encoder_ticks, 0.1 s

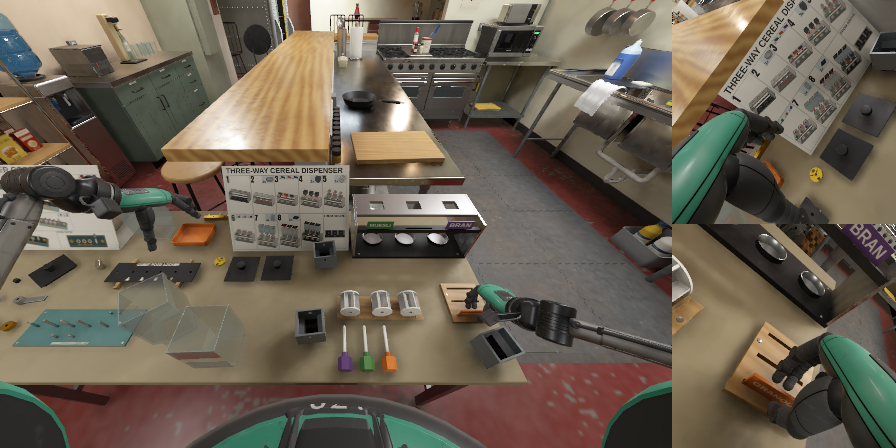R joints -2 83 -46 108 12 -24 74, 349 -388 840, -1 1 -100, 100 0 -1, 19, tips 15 30 124, 24 64 125, 6 64 125, -10 40 66, -21 39 60. L joints 6 50 12 106 65 -79 -19, 454 385 1066, 1 1 -100, -90 43 0, 96, tips 15 12 123, 21 -106 124, 4 -106 125, -13 -107 122, -28 -104 102. Torso joints 397. Base. Head 0 45. Camera 87 0 1457, 70 0 -71, 0 -100 0
2028,2992,1527,3281,2186,1777,2892,19,15,30,124,24,64,125,6,64,125,-10,40,66,-21,39,60,2112,2612,2186,3258,2784,1146,1830,96,15,12,123,21,-106,124,4,-106,125,-13,-107,122,-28,-104,102,397,0,0,2048,2047,2559

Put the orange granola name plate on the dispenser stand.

2027,2992,1528,3282,2184,1776,2894,16,15,32,124,24,61,125,6,61,125,-10,40,66,-21,39,60,2112,2612,2186,3258,2784,1146,1830,96,15,12,123,21,-106,124,4,-106,125,-13,-107,122,-28,-104,102,397,0,0,2048,2046,2558
